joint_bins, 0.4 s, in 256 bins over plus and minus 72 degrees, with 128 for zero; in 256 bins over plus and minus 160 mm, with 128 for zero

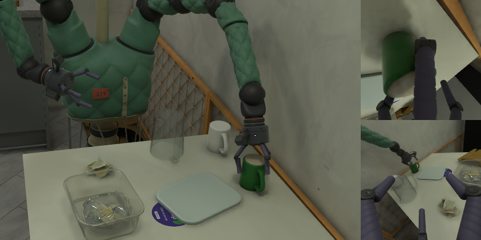R joints 32 16 38 119 102 67 -22, 455 -127 228, 67 73 -13, 73 -63 25, 102. L joints 17 61 2 66 -27 20 152, 759 337 65, 47 0 -88, 44 87 23, 102. Torso joints 231. Camera 1793 -345 867, -82 32 -47, 33 94 8

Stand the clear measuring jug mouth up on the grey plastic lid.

128 128 128 128 128 128 128 255 128 128 128 128 129 129 127 177 128
